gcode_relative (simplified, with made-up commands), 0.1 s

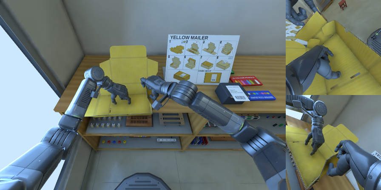R 495 -20 128, 33 27 -90, 71 56 43, 28, tips 17 17 107, 16 76 108, 6 43 74, -10 40 66, -22 39 60. L 512 118 17, 1 0 -100, 0 100 0, 42, tips 15 -8 124, 15 -87 125, 6 -44 73, -9 -40 65, -21 -40 58. Base. Head 0 47. Camera 86 -1 571, 66 0 -75, 0 -100 0

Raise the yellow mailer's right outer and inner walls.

T1 G91 G1 X1.4 Y-21.7 Z-5.5 A0.1 B0.0 C-1.5 S28.1
T2 G91 G1 X0.0 Y0.0 Z0.0 A0.0 B0.0 C0.0 S47.2
